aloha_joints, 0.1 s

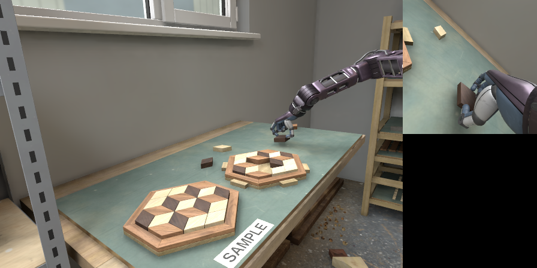R joints 97 83 -118 110 46 -50 71, 458 -404 43, 0 1 -100, 92 -40 0, 20, tips 13 16 91, 14 61 91, 5 36 58, -8 34 52, -17 33 47. Torso joints 592. Base. Camera 378 679 359, 36 -90 -26, -93 -36 -5
[1.691, 1.455, -2.068, 1.914, 0.805, -0.873, 1.234, 0.25, 0.013, 0.016, 0.091, 0.014, 0.061, 0.091, 0.005, 0.036, 0.058, -0.008, 0.034, 0.052, -0.017, 0.033, 0.047, 0.592, 0.000, 0.000, 0.000]

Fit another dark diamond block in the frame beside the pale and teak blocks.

[1.752, 1.490, -2.012, 1.958, 0.988, -0.842, 0.956, 0.07, 0.013, 0.023, 0.089, 0.015, 0.053, 0.089, 0.005, 0.036, 0.055, -0.008, 0.034, 0.051, -0.017, 0.033, 0.045, 0.592, 0.000, 0.000, 0.000]
